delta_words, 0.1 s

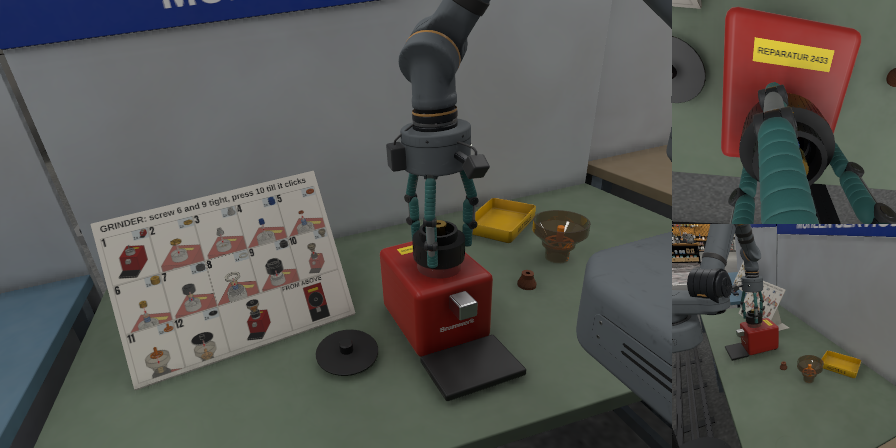R 128 358 614, 1 100 0, 38 -1 92, 82. Base. Camera 542, -5 44 90, 99 12 0

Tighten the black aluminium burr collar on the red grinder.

R left 3 away 1 cw 26 close 5 B500500500
